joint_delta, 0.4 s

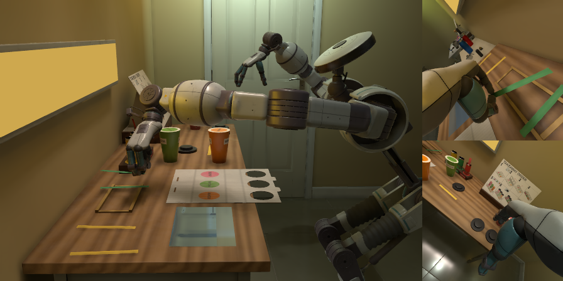R joints 144 100 -64 121 -78 92 -166, 479 -519 1112, 0 0 -100, 98 17 0, 119, tips 21 -14 152, 30 130 154, 6 130 155. L joints 144 41 -106 73 66 -102 101, 916 428 935, -5 5 -100, -24 -97 -3, 0, tips 24 -43 133, 28 -69 136, 9 -55 81. Torso joints 249. Base. Camera 695 1651 1359, 0 -97 -25, -100 0 -1

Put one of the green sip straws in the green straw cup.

R501499502499501503500500t500500500i500500500m500500500 L572453495480497510245500t500497498i501503499m500500500 T498 B500500500
